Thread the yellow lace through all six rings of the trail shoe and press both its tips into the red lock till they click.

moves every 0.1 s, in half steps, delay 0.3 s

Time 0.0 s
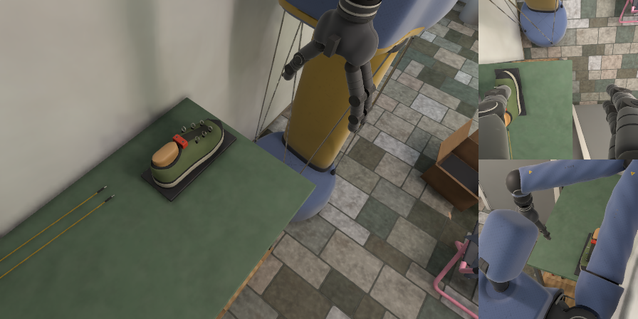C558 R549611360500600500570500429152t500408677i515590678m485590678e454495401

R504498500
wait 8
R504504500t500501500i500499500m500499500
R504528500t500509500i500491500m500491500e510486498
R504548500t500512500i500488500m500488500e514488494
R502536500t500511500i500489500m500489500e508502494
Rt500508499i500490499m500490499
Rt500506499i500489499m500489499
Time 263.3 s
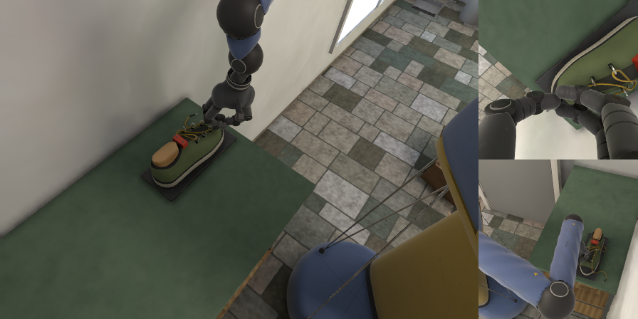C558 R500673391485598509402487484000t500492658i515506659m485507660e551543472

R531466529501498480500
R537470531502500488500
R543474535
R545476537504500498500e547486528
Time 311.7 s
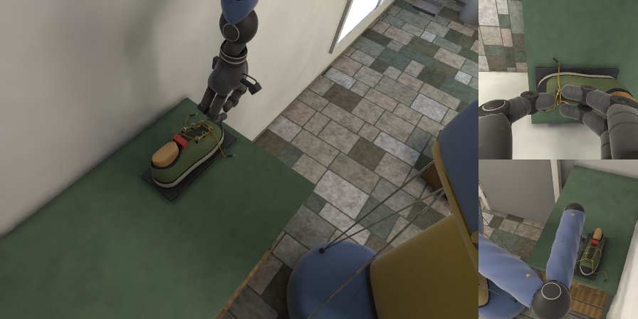C558 R499656385489599500437493423007t500484659i515514660m485514660e555535474

R520578487500488492500
R502578494500490494500
R484568497500494496500
R472558499500496498500
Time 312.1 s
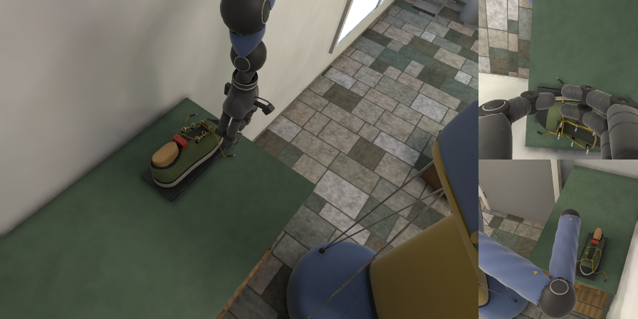C558 R509671380497600500445498416007t500484659i515514660m485514660e550542471

R474552501e486528488
R484546499498498500500e492518494
R494536498e496522494
R500528500e500520498
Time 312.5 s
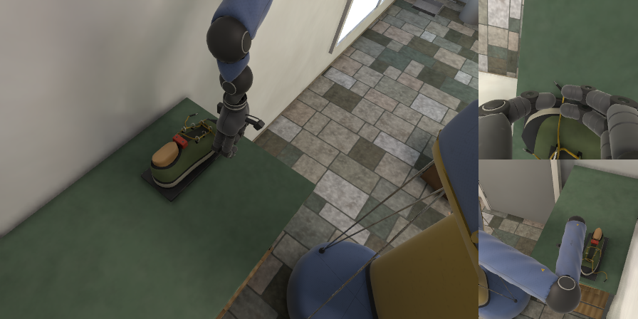C558 R504687380500600500449501414007t500484659i515514660m485514660e544551467

R502514498500500502500
hold
hold
hold
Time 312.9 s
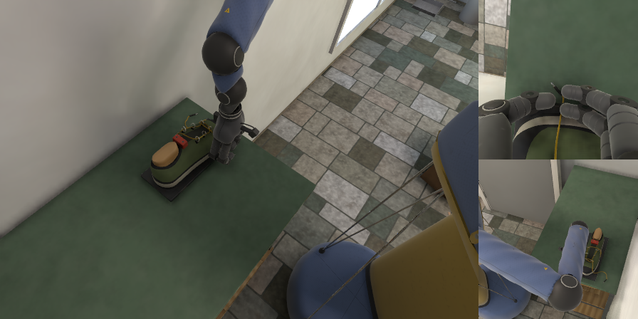C558 R503695381501600500450500414007t500484659i515514660m485514660e542555465

hold
hold
R502496500
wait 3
R500506500495496516500t500499500i500501500m500501500
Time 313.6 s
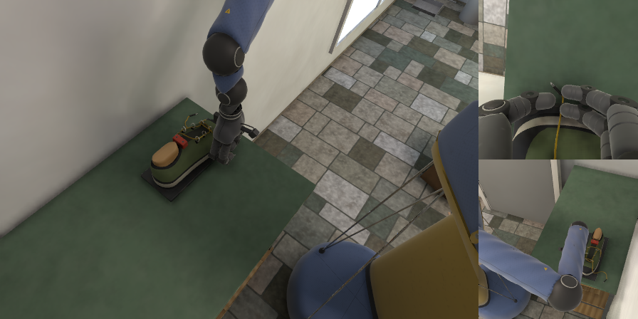C558 R503695381500600500450500414007t500484659i515514660m485514660e542555465

R498514500491492528500
R502518502491492528500
R502516500493494522500
R502516498498496514500
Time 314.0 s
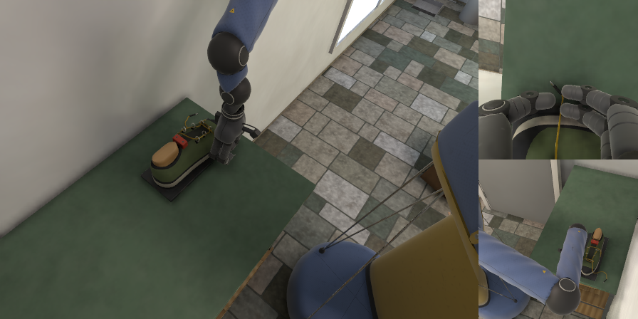C558 R502696381493600498452495413007t500484659i515514660m485514660e545556467

R500516498t500504500i500496500m500497501
R500516498t500505501i500495500
Ri500495500m500497502
Rt500505500i500495500
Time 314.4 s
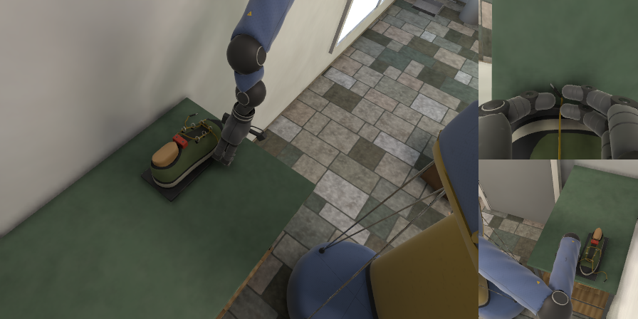C558 R502699381480598495457486411008t500484658i515515660m485514658e553560473

Rt500504500i500495500
Rt500504500i500495500
R502512502498500498500t500502498i500498498m500501502
Rt500505496i500495497m500498501
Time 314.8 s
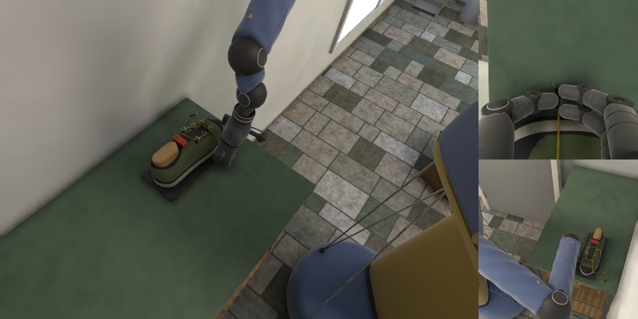C558 R502699380479598494457486411000t500488659i515509661m485513657e554560473

Rt500504497i500496498
Rt500502499i500498499m500499503
hold
hold
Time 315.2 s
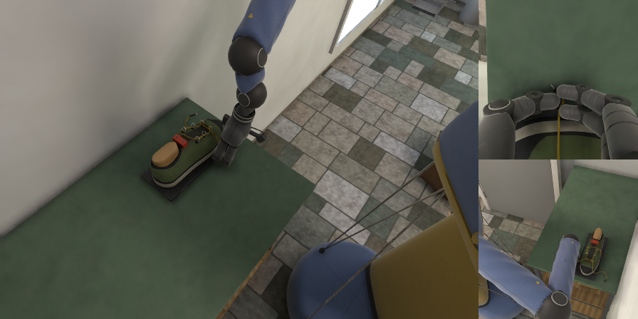C558 R502699380479598494457485411000t500491658i515507659m485513656e554561474

R504500504
R504492504
R502482502
R502472498e504482504
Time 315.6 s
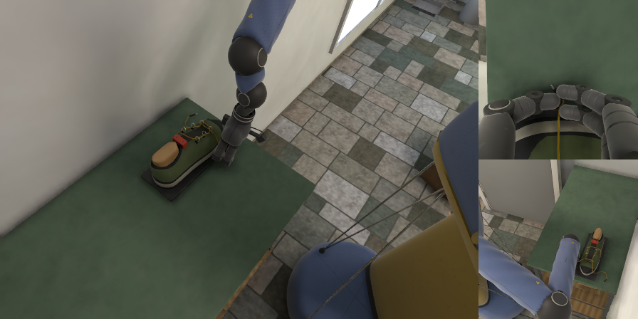C558 R502699380479598494457485411000t500491658i515507659m485513656e554561474

R502460498500500496500
R500454498502502494500
R500448500502502492500
R498440502504502492500i500498499
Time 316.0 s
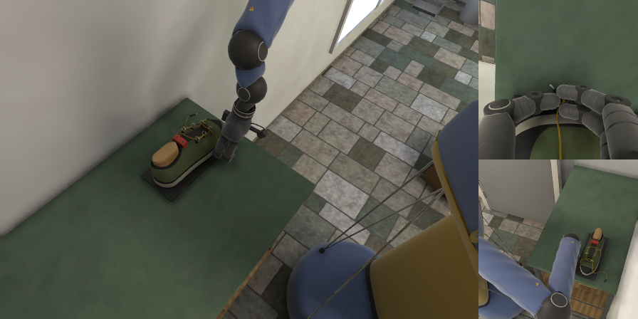C558 R502695381480598493457485411000t500491658i515507659m485512659e555559475

R496432504504502490500
R490428506504502490500
R480424511504504490500
R472424513504504490500e488448490
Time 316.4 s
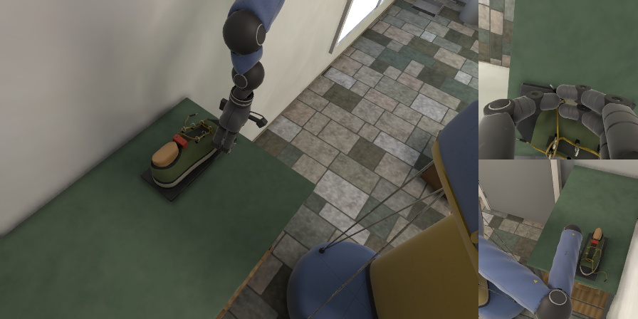C558 R502683382485599495455489412000t500491658i515507659m485512659e555552474

R465424519504502488500e486446490
R461424525504502488500e492456492
R457424531502504492500e500460496
R461434535502504494500
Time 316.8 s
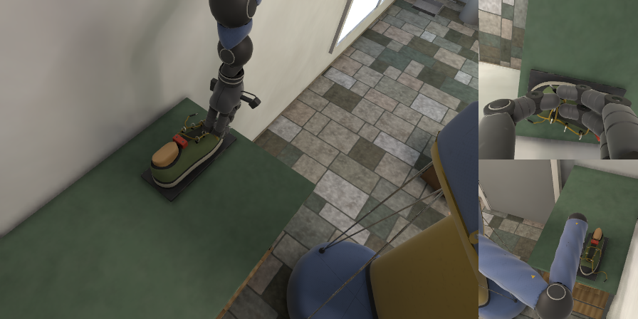C558 R497668385492600498452494412000t500491658i515507659m485512659e553543473

R455434541502504494500
R455446543502504496500e500462494
R460466551502506500500e512460502
R470482557500506506500e529482517
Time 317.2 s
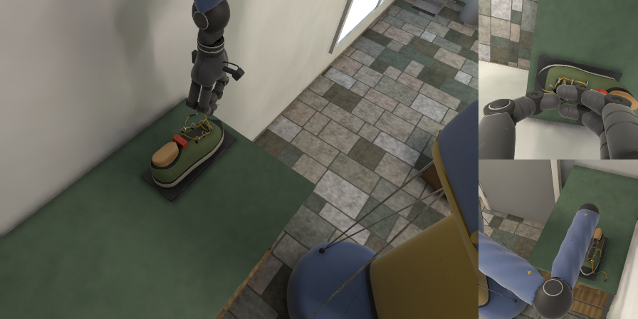C558 R488653393498600499450498414000t500491658i515507659m485512659e553534473

R496494560500506510500e555508538
R520498557500508514500e572522548
R541506545498510514500e584534553
R551510532498510514500e584540549
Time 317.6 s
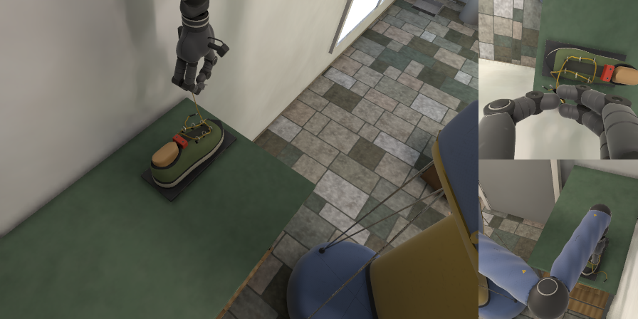C558 R480647405496600499446497416000t500491658i515507659m485512659e557527474

R553512518500508512500e575534540
R550510508500506510500e565524532
R532506501
hold
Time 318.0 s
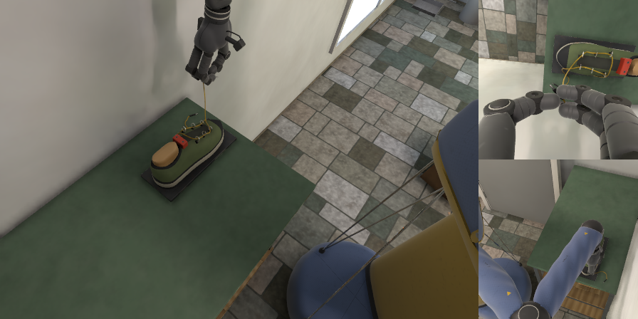C558 R488649414486599498441490420000t500491658i515507659m485512659e574533485

R500498498500500500500
hold
hold
hold
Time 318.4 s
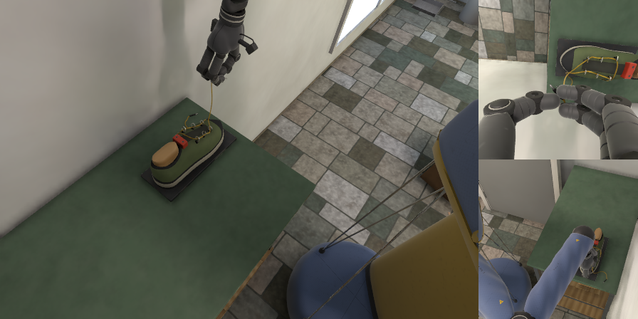C558 R493650415483599498440488421000t500491658i515507659m485512659e582536488

hold
R512500488500502502500
R523502477500506502500
R531504469500508502500
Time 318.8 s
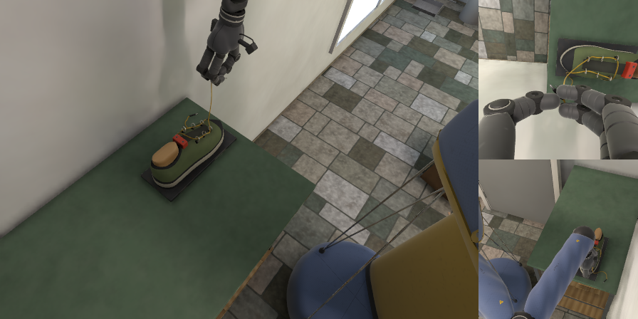C558 R493650415483598498440488421000t500491658i515507659m485512659e582536489

R533506465500510504500
R533510457500514506500
R530512451500520506500
R510510440500522508500e453498478
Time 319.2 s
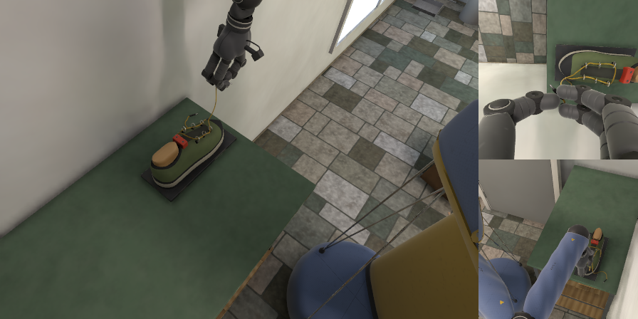C558 R498651410481598498437487424000t500491658i515507659m485512659e582537489

R484506433500522510500e433492468
R464504435500526510500e419490457
R450504444502530512500
R437500458504530514500
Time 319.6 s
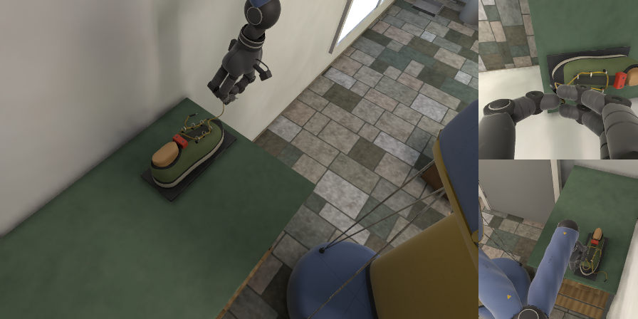C558 R501654399475597502427483434000t500491658i515507659m485512659e575537486

R431500472503530516500
R427500480505530516500
R427502482506530514500e426498442
R428506486506526512500e432500442
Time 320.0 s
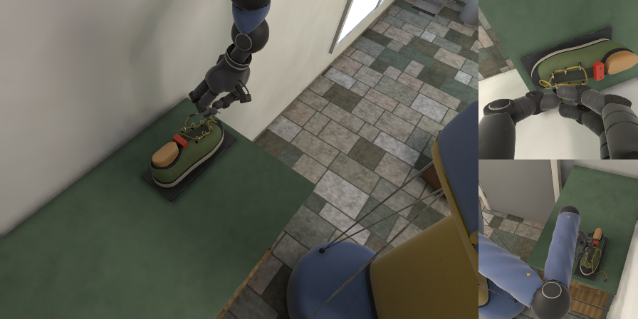C558 R488655389468594510416476451000t500491658i515507659m485512659e555535474

R432512488506522512500e442504446
R440516488506520510500
R448516486506520510500
R465522483506516508500
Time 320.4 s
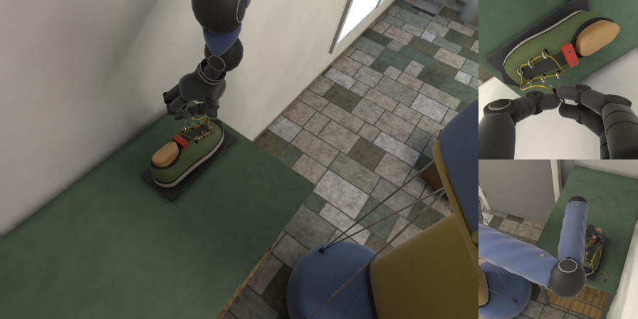C558 R472657386462590521410470469000t500491658i515507659m485512659e539534461

R477528477504512506500
R487526478502508502500
R497520482500504500500
R502510490
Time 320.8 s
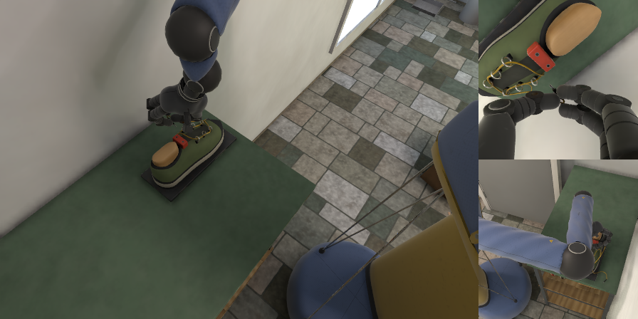C558 R461662383460587529408465480000t500491658i515507659m485512659e527536449

R502500496500500502500
hold
hold
hold
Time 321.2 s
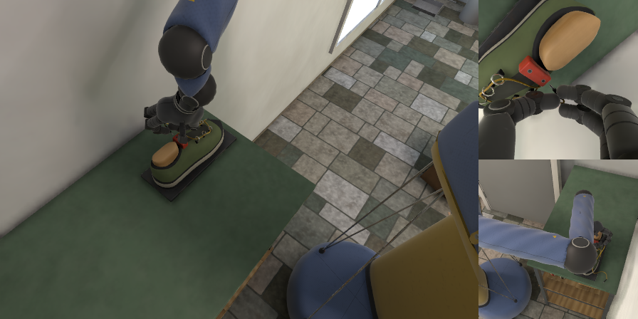C558 R460666381461587531408465483000t500491658i515507659m485512659e522540444

R502502494
R502506492
R504502492
R508494494498502498500
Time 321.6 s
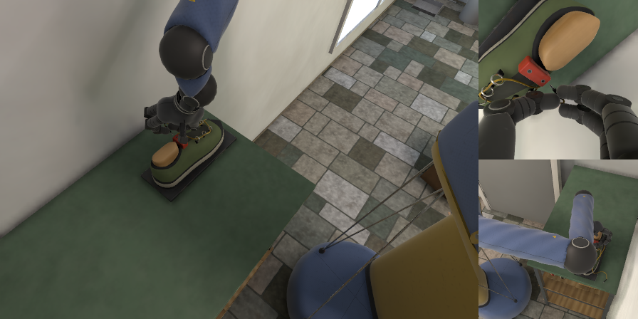C558 R460666381461587530408464483000t500491658i515507659m485512659e522540444

R510490494498500496500i500498500
R508488494496500496500t500501500m500501501
R508490492494500492500
R508492490492500490500m500500501e510496512
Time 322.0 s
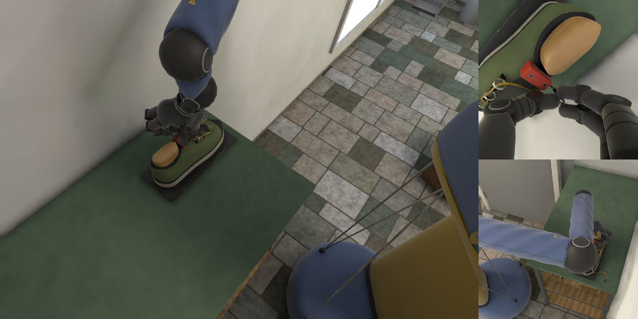C558 R460667380462587530408465484000t500491658i515507660m485512659e522540443

R510494490492500488500e510496512
R510494492492500488500t500502499m500499500e512500514
R510496492492500490500i500496498e512504514
R508494492492500492500t500503498
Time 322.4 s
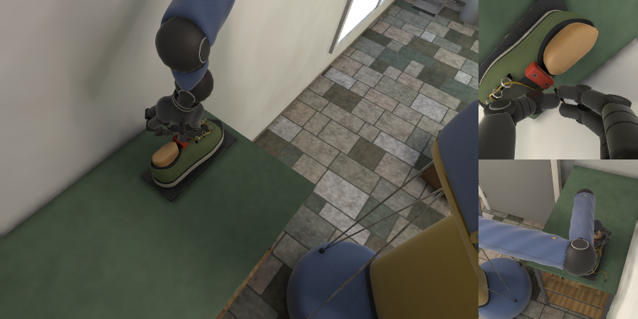C558 R462666378467591526406470485000t500491659i515507661m485512660e523539445

R504490494m500499499
R502488498500500500500i500494497
R502484496504500506500t500504497m500499499
R504482494506500508500
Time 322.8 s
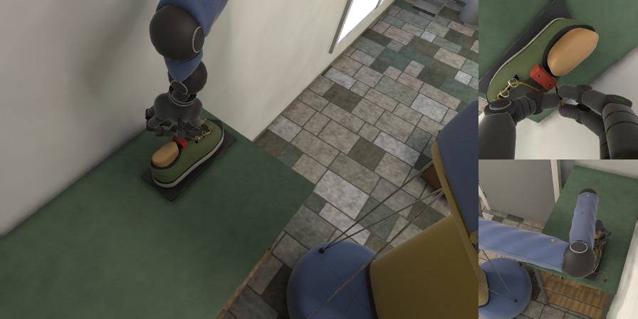C558 R463665378473594521404476487000t500491659i515509661m485512659e525539447

R510488492508500510500t500502498i500496498e489486484
R514494490510500510500e483478475
R516496489510500510500e479480469
R516498487506500508500e485484478
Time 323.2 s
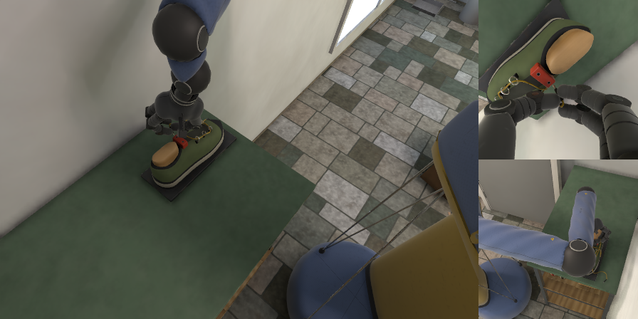C558 R463662377469592524405472486000t500492659i515508661m485511659e525537447

R520500487504500504500e487490480
R520498487504500504500e489500484
R520498485504500504500
R519500485504500502500t500503498
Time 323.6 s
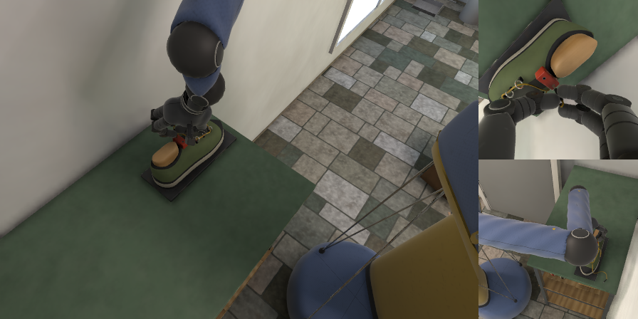C558 R466663375463589528407466484000t500491658i515508661m485511659e521532441

R512500490
hold
hold
hold
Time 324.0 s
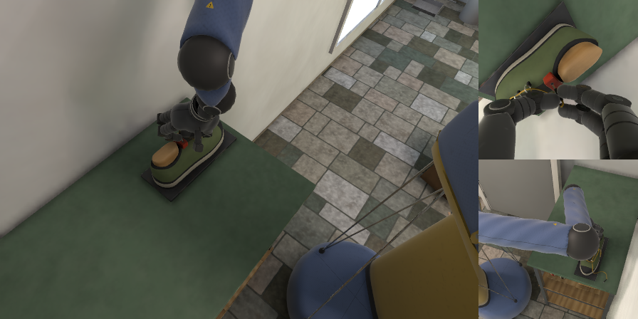C558 R470663372461587531408465483000t500491658i515508661m485511659e518532437

R502496496504488508500i500495498
R502494494508478514500
R504494496509474516500
R504496498511472516500
R504498498511472516500t500504498e517516527
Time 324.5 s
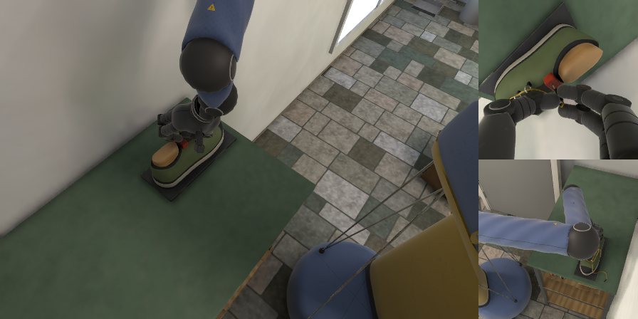C558 R470663372458586530409463479000t500491658i515507661m485511659e518532436

R504500496509472516500
R504500498506480512500e521510531
R504500500504490506500
hold
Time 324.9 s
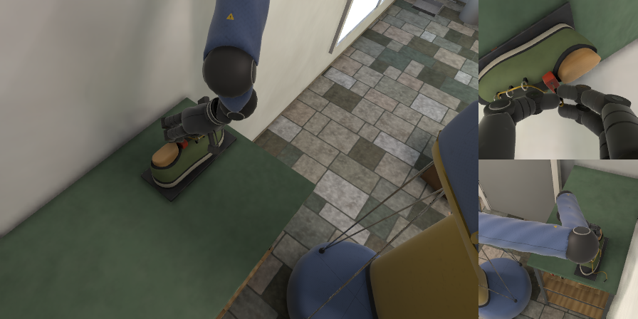C558 R469662372443578526421456459000t500491658i515507661m485511659e519534439

R502498496500498502500
hold
hold
R504498496i500495497m500499500
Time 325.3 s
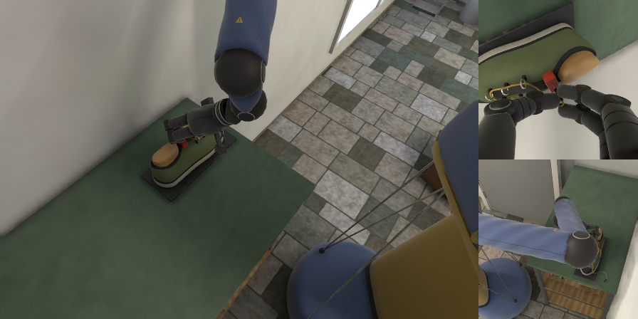C558 R469663372436573523428453449000t500491659i515507661m485511659e521535441

Rt500507496i500493496m500496499
R504500496t500508495i500491495m500495498
R504502496t500508495
Rt500508495
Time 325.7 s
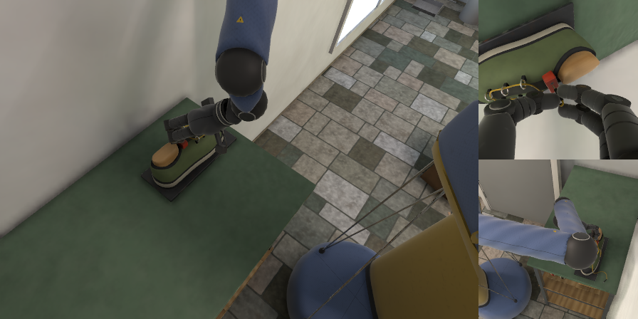C558 R469663372436573522428452449000t500491659i515507661m485511659e521535442

R502500498
R502500498i500491495m500497499
R502500498
hold
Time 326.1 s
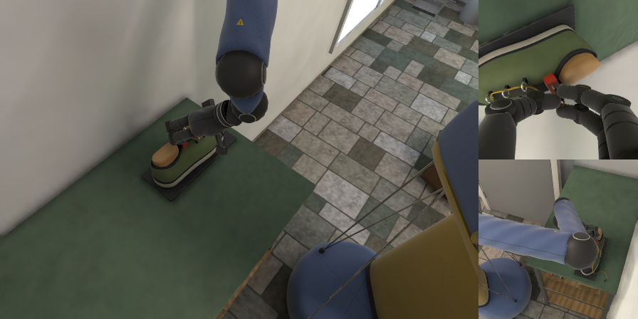C558 R470664372436573523428452449000t500493658i515507661m485508658e521536442

hold
hold
R504496498
R504494498500502502500
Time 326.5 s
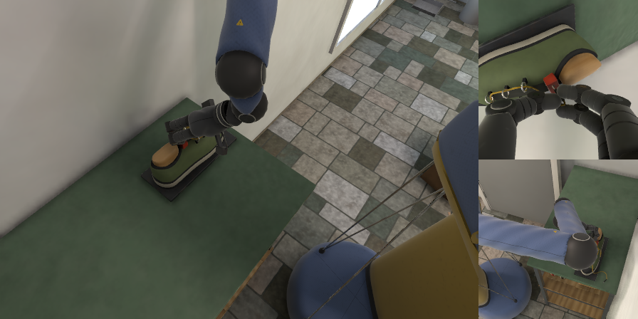C558 R470664372436573522428452449000t500493658i515507661m485508658e521536442

R502494498496508508500
R500496496494514514500
R502498496496510512500
hold
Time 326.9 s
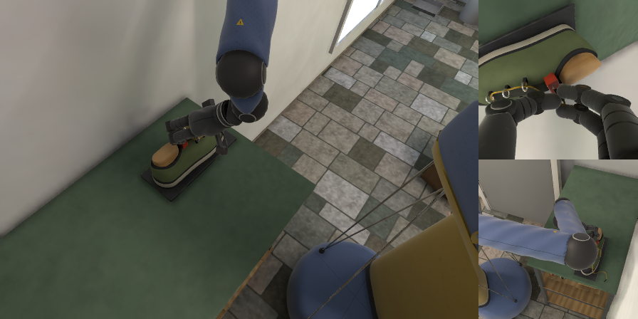C558 R470664372435573523428452450000t500493658i515507661m485507658e521536442

hold
hold
hold
hold
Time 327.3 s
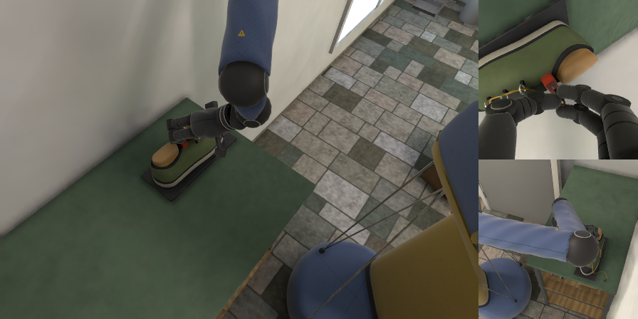C558 R469664372432569524429445456000t500493658i515507661m485508658e519538439

hold
R504496494
hold
hold
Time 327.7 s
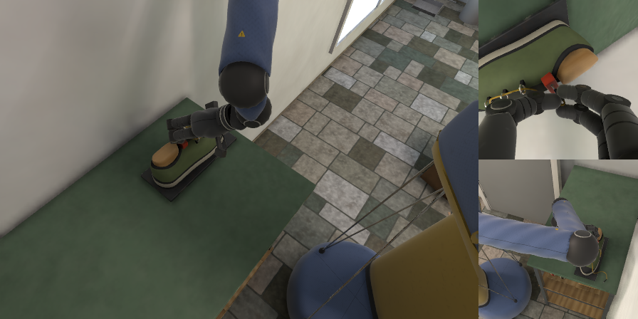C558 R469664372432569524429445456000t500493658i515507661m485508658e519539439

hold
R502496500
R500496500
R500498498
R502500498
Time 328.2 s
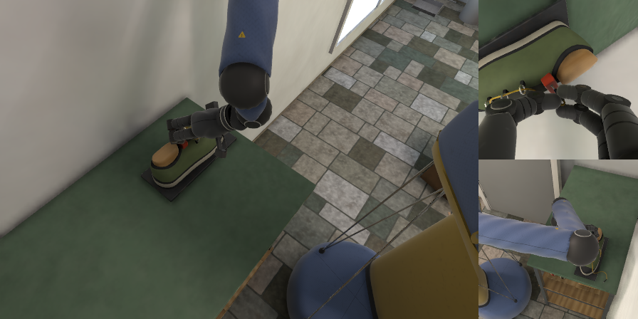C558 R470664372432569525429445456000t500493658i515507661m485508658e518538438

hold
hold
hold
R502496496t500504497i500494497m500500501
